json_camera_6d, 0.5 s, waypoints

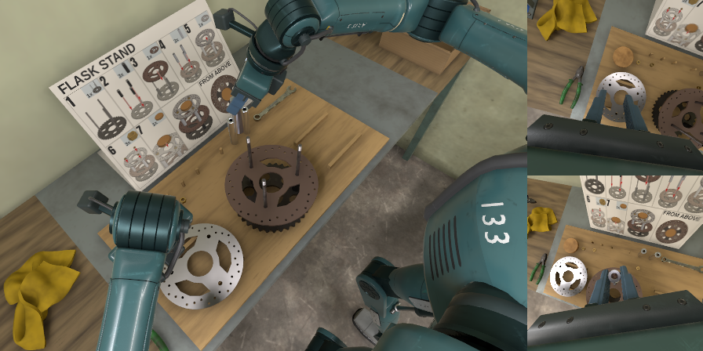R -52 -137 622, -44 38 81, 24 -82 51, 19. L -177 116 547, -25 32 91, 60 -68 41, 32. Base. Camera 724, -3 -53 -85
{"right": {"position": [-0.052, -0.137, 0.622], "rotation": [-0.867, -0.420, -0.270, 0.239, -0.824, 0.514], "gripper": 0.019}, "left": {"position": [-0.177, 0.116, 0.547], "rotation": [-0.755, -0.655, 0.019, 0.604, -0.685, 0.407], "gripper": 0.032}, "base": [0.000, 0.000, 0.000]}

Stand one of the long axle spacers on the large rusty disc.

{"right": {"position": [-0.034, -0.125, 0.602], "rotation": [-0.859, -0.447, -0.251, 0.275, -0.815, 0.509], "gripper": 0.000}, "left": {"position": [-0.177, 0.116, 0.547], "rotation": [-0.755, -0.656, 0.018, 0.604, -0.685, 0.407], "gripper": 0.032}, "base": [0.000, 0.000, 0.000]}
